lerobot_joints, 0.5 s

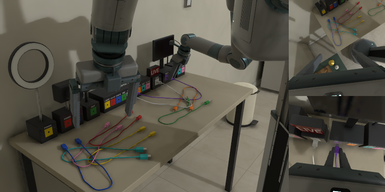R joints -20 27 56 87 36 -73 -11, 247 -795 810, 31 -26 -92, -63 -77 0, 18. L joints -62 136 38 128 79 -34 19, 506 187 1072, 15 -31 -94, -89 -45 0, 128. Torso joints 875. Base. Camera 397 848 1425, 1 -91 -41, -100 -1 0
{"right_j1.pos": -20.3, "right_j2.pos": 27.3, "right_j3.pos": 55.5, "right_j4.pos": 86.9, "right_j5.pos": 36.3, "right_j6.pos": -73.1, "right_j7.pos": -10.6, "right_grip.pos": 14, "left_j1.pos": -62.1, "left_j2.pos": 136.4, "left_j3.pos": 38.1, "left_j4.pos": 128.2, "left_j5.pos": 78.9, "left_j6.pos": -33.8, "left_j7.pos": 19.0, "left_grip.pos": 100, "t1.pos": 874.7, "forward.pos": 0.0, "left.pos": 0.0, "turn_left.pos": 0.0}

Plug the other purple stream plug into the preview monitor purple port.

{"right_j1.pos": -19.1, "right_j2.pos": 28.3, "right_j3.pos": 55.1, "right_j4.pos": 85.2, "right_j5.pos": 36.4, "right_j6.pos": -72.7, "right_j7.pos": -10.9, "right_grip.pos": 0, "left_j1.pos": -62.1, "left_j2.pos": 136.4, "left_j3.pos": 38.1, "left_j4.pos": 128.2, "left_j5.pos": 78.8, "left_j6.pos": -33.8, "left_j7.pos": 19.1, "left_grip.pos": 100, "t1.pos": 874.7, "forward.pos": 0.0, "left.pos": 0.0, "turn_left.pos": 0.0}
